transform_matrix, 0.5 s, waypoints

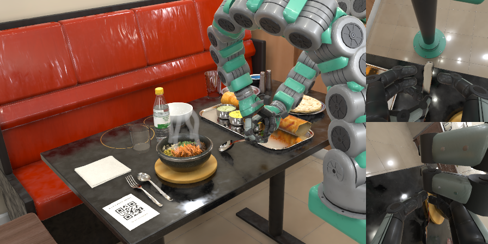R 484 190 92, -22 91 -36, 32 42 85, 0, tips 0 -6 144, 12 7 146, -12 7 146. L 424 182 119, -41 -22 -89, -28 95 -11, 36, tips 0 27 129, 12 -26 131, -12 -26 130. Camera -464 977 711, 80 -44 -41, -51 -86 -7
right matrix: -0.923 0.316 -0.218 0.484 -0.072 0.415 0.907 0.190 0.377 0.853 -0.361 0.092; gripper: 0.000; thumb: 0.000 -0.006 0.144; index: 0.012 0.007 0.146; middle: -0.012 0.007 0.146
left matrix: -0.871 -0.277 -0.406 0.424 -0.201 0.955 -0.219 0.182 0.448 -0.109 -0.887 0.119; gripper: 0.036; thumb: 0.000 0.027 0.129; index: 0.012 -0.026 0.131; middle: -0.012 -0.026 0.130

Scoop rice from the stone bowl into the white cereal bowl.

right matrix: -0.923 0.317 -0.218 0.484 -0.072 0.416 0.907 0.191 0.378 0.853 -0.361 0.092; thumb: 0.000 0.017 0.130; index: 0.012 -0.012 0.136; middle: -0.012 -0.012 0.136
left matrix: -0.872 -0.279 -0.403 0.429 -0.203 0.954 -0.220 0.201 0.446 -0.110 -0.889 0.181; index: 0.012 -0.026 0.130
